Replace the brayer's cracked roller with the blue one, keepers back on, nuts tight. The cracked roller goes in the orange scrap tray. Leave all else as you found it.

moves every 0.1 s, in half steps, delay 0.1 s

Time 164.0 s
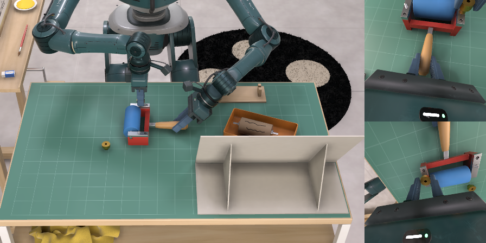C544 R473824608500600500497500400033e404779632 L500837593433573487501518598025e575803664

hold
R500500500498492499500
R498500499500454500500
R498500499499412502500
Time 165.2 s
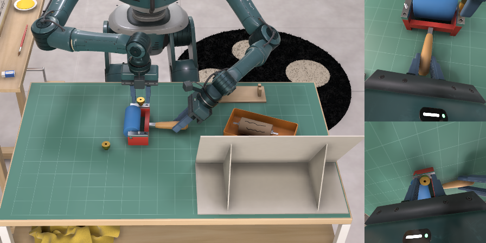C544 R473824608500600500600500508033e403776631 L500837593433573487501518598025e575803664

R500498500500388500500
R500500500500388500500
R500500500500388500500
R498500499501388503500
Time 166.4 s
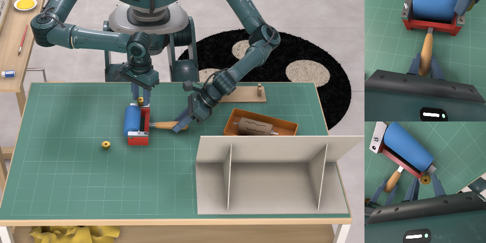C544 R473824608500600500411500545033e403772631 L500837593433573487501518598025e575803664

R498500499500386500500
R500500500500386500500
R500500500499388502500
R500500500499388502500
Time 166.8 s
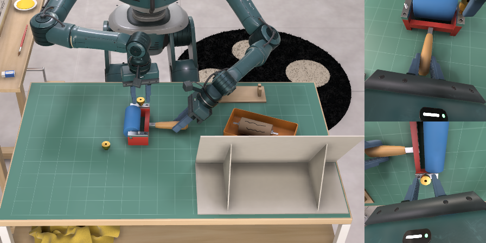C544 R473824608500600500407500464033e402771631 L500837593433573487501518598025e575803664

R500500500502388501500
R500500500502396501500
R500500500500434500500
R500500500500474500500
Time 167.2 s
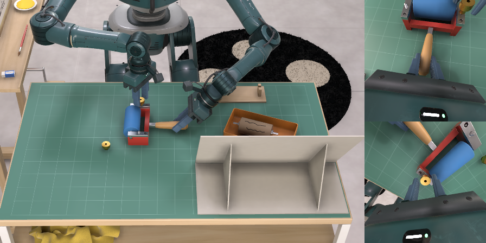C544 R473824608500600500451500413033e402770631 L500837593433573487501518598025e575803664

hold
hold
R500500500500502500468
hold
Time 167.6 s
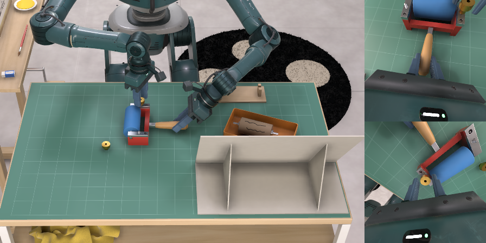C544 R473824608500600500453500412032e402770631 L500837593433573487501518598025e575803664

hold
hold
R500502500500508500500
R500502500500546500500
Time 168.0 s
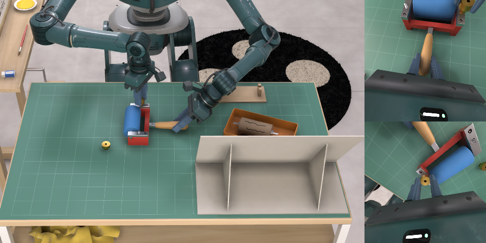C544 R473824608500600500451500413023e402770631 L500837593433573487501518598025e575803664

R500502500500588500500
R499502502500608500500
R501502503500612500500
R501502503498612499500
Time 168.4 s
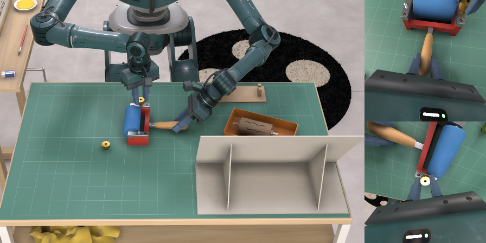C544 R473824608500600500406500467023e403771631 L500837593433573487501518598025e575803664

R502502501498612499500
R502502501500612500500
R502502501501612498500
R502502501499612497500
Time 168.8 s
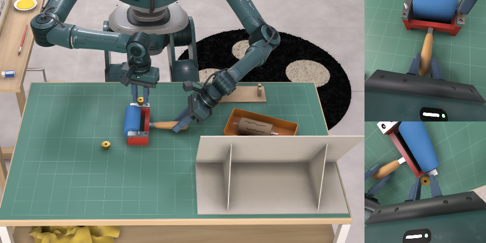C544 R473824608499600500412499547023e403772631 L500837593433573487501518598025e575803664

R502502501498612499500
R504502502498612499500
R504502502499614497500
R504502502499612497500
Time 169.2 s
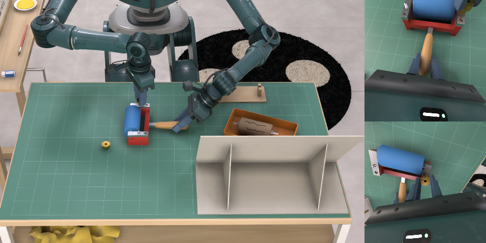C544 R472824608499600501476499597023e403774631 L500837593433573487501518598025e575803664

R504502500499612497500e500500500
R504502500498612499500
R503502499498612499500
R503502499496612498500
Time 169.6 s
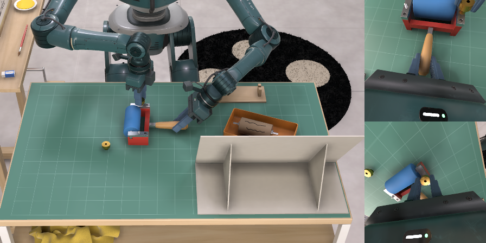C544 R473824608499600501546499589023e403774631 L500837593433573487501518598025e575803664

R503502499496614498500
R503502499498614499500
R503502499498612499500
R503502499498612499500
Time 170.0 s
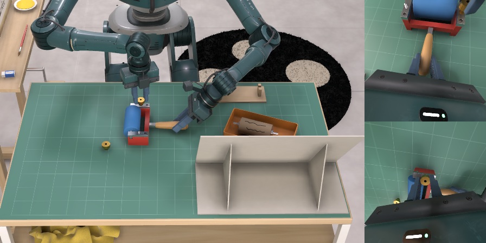C544 R473824608500600501599500515023e403776631 L500837593433573487501518598025e575803664

R501502498498612499500
R501502498498612499500
R501502498498612499500
R501502498498614499500
